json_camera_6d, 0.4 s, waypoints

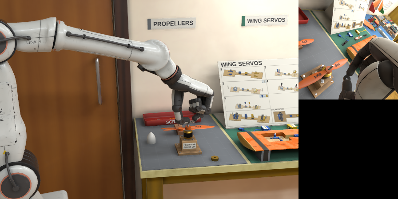R 144 79 1067, 10 94 32, 86 -24 45, 4, tips 25 49 154, 26 83 157, 9 64 91, -14 60 81, -31 58 74. Camera 517, -3 -96 -29
{"arm": {"position": [0.144, 0.079, 1.067], "rotation": [-0.504, -0.226, 0.834, 0.858, -0.243, 0.453], "gripper": 0.004, "thumb": [0.025, 0.049, 0.154], "index": [0.026, 0.083, 0.157], "middle": [0.009, 0.064, 0.091], "ring": [-0.014, 0.060, 0.081], "little": [-0.031, 0.058, 0.074]}}

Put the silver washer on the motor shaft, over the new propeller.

{"arm": {"position": [0.140, 0.070, 1.116], "rotation": [-0.506, -0.227, 0.832, 0.857, -0.240, 0.456], "gripper": 0.000, "thumb": [0.025, 0.053, 0.152], "index": [0.027, 0.077, 0.154], "middle": [0.009, 0.064, 0.090], "ring": [-0.014, 0.061, 0.080], "little": [-0.030, 0.059, 0.073]}}
